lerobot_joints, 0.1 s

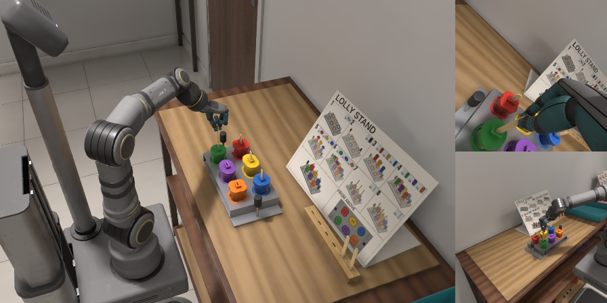R joints -38 -6 11 109 -38 60 73, 379 235 188, 4 -1 -100, 98 -17 4, 0, tips 13 34 105, 15 44 106, 6 37 56. Torso joints 424. Base. Camera 49 -765 1046, 25 70 -67, 94 -34 0
{"j1.pos": -38.1, "j2.pos": -6.0, "j3.pos": 10.8, "j4.pos": 109.1, "j5.pos": -37.6, "j6.pos": 60.1, "j7.pos": 73.0, "grip.pos": 0, "thumb_x.pos": 13.0, "thumb_y.pos": 33.7, "thumb_z.pos": 105.3, "index_x.pos": 14.6, "index_y.pos": 43.6, "index_z.pos": 105.7, "middle_x.pos": 5.6, "middle_y.pos": 36.7, "middle_z.pos": 56.0, "t1.pos": 424.1, "forward.pos": 0.0, "left.pos": 0.0, "turn_left.pos": 0.0}

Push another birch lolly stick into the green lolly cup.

{"j1.pos": -37.7, "j2.pos": -4.7, "j3.pos": 11.3, "j4.pos": 114.5, "j5.pos": -40.5, "j6.pos": 55.0, "j7.pos": 78.2, "grip.pos": 0, "thumb_x.pos": 14.7, "thumb_y.pos": 41.7, "thumb_z.pos": 102.9, "index_x.pos": 15.3, "index_y.pos": 37.4, "index_z.pos": 103.9, "middle_x.pos": 5.6, "middle_y.pos": 36.7, "middle_z.pos": 55.9, "t1.pos": 424.2, "forward.pos": 0.0, "left.pos": -0.3, "turn_left.pos": 0.0}
